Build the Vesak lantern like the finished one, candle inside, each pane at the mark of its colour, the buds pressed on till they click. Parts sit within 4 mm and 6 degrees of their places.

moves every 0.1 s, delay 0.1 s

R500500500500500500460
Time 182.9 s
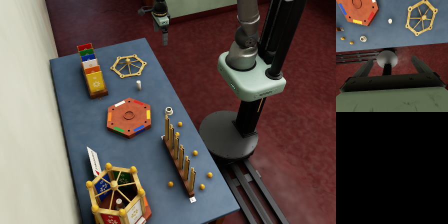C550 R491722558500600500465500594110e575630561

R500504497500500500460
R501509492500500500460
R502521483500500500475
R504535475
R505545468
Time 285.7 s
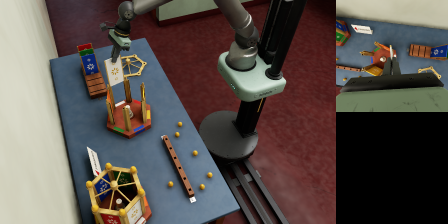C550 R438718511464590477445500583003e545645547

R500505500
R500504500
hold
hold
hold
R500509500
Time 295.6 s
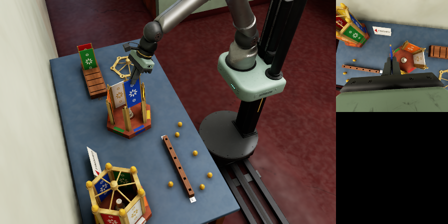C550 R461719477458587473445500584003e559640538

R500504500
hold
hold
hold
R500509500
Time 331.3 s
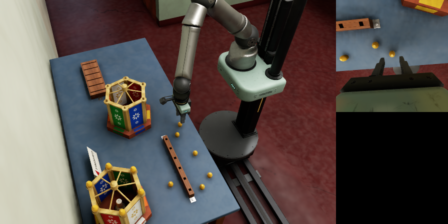C550 R514787483500600500465500594042e535657535

hold
hold
hold
hold
R499507500
R499514500
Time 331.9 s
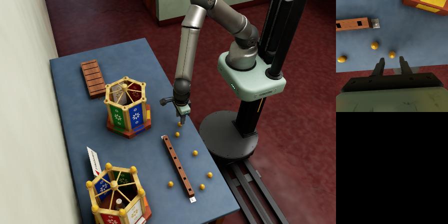C550 R514788483500600500465500594042e535657534

R499520500
R500521500
R500518500
R500512500
R500506500
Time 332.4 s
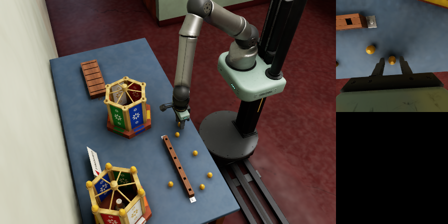C550 R514798483500600500465500594042e531663529

hold
hold
R500500500500500500460
R500500500500500500460
R500500500500500500465
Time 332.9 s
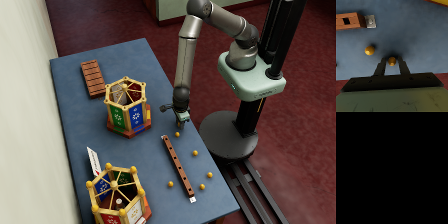C550 R514799483500600500465500594021e531664529

hold
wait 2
R500490500
R499478501e504488515
R497462502
R493449501
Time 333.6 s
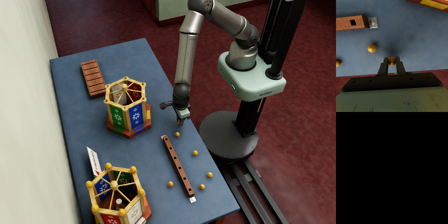C550 R514792483500600500465500594021e532661532

R487441502
R480439504
R472441506500501499500
R465445507e506490522
R457451509e499497518
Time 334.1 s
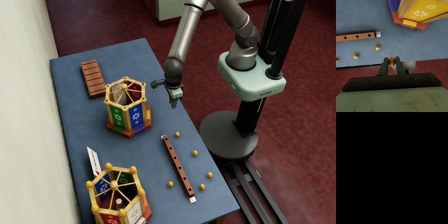C550 R501756485500600500466500594021e542647548

R451457510500501500500e494503512
R446463511e487509508
R442469513
R440475515
R439480515500501501500
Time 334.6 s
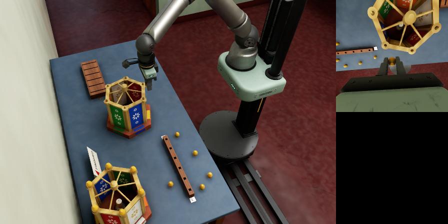C550 R474737492501600500466501594021e537650552

R437485516
R437491517
R441500516500501500500
R446507515
R455517513
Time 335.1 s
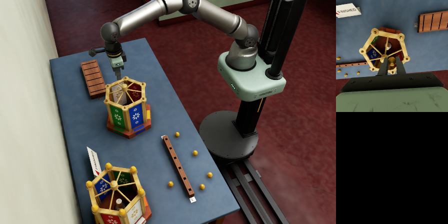C550 R438732502501600499468501595021e517675546

R467529509
R480530505
R492523502
R499513501
hold
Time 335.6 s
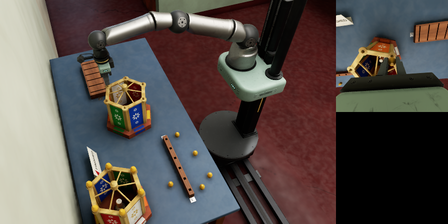C550 R429745505500600500468501595021e511688543

R500501500
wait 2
R500501499
R500503499
R500505500
R500505500
